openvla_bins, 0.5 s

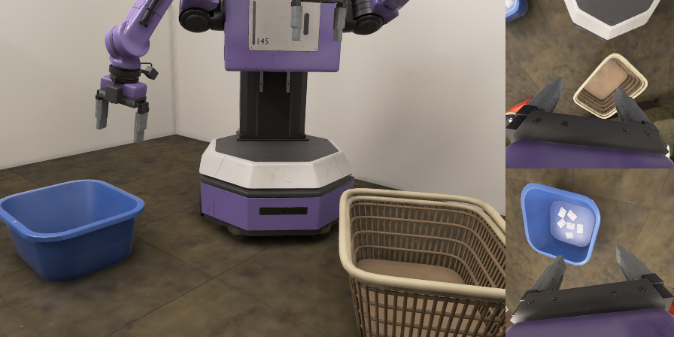R -317 -92 1041, -20 89 41, 92 32 -23, 94. L 149 -308 1011, -2 96 29, 96 -6 28, 94. Camera 610, 2 -95 -30

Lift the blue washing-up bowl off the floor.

112 214 132 138 169 168 255 199 96 158 130 96 118 255
